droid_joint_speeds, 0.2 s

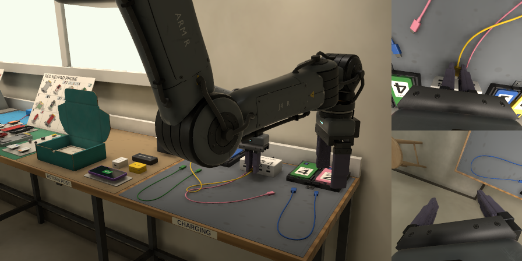R joints 10 -9 -42 87 -1 -100 44, 385 75 214, 0 0 -100, 0 100 0, 94. L joints 0 -3 50 78 9 -76 -2, 275 513 41, 0 0 -100, -83 55 0, 15. Torso joints 668. Base. Camera 137 -654 526, -4 96 -29, 100 4 -3

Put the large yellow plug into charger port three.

[0.00, 0.00, 0.00, 0.00, 0.00, 0.00, 0.00, 0.00, 0.20, 0.19, 0.04, -0.47, -0.01, 0.18, 0.05, 1.00, 0.000, 0.000, 0.000, 0.00]
